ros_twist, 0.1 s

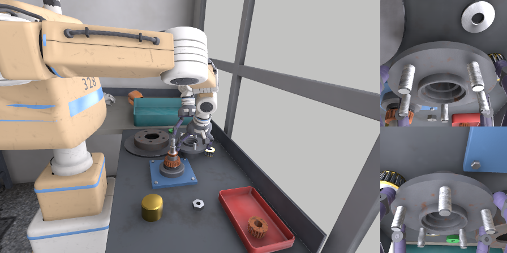R 444 -9 56, 0 38 -92, -100 0 0, 111, tips 0 -63 146, 0 65 146. L 445 69 55, 1 -39 -92, 100 1 1, 119, tips 0 66 147, 0 -70 146. Base. Camera 237 -662 427, 25 89 -38, 97 -24 8

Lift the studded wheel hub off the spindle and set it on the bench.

right_twist: {linear: {x: 0.001, y: -0.034, z: 0.090}, angular: {x: -0.02, y: 0.01, z: 0.00}}
right_gripper: {position: 0.118}
right_thumb: {thumb_x: 0.000, thumb_y: -0.025, thumb_z: -0.002}
right_index: {index_x: 0.000, index_y: 0.022, index_z: -0.001}
left_twist: {linear: {x: 0.003, y: 0.041, z: 0.101}, angular: {x: -0.02, y: 0.01, z: 0.00}}
left_gripper: {position: 0.125}
left_thumb: {thumb_x: 0.000, thumb_y: 0.028, thumb_z: 0.000}
left_index: {index_x: 0.000, index_y: 0.000, index_z: 0.000}
cmd_vel: {linear: {x: 0.000, y: 0.000}, angular: {z: 0.00}}
